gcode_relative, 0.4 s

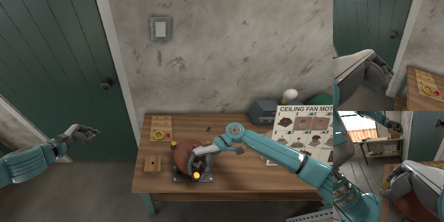R 338 -122 102, -66 24 -71, 34 94 1, 19, tips 15 23 124, 15 71 126, 6 43 74. L 460 284 200, 44 -63 -64, -82 -57 0, 0, tips 21 -44 80, 18 -48 124, 6 -44 74. Base. Head 0 43. Camera 137 -1 630, 73 0 -68, 0 -100 0

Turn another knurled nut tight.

T1 G91 G1 X0.1 Y0.2 Z-1.9 A0.0 B0.0 C0.0 S11.7
T1 M100 (thumb) -0.2 5.5 0.0
T1 M100 (index) 0.9 -5.5 0.1
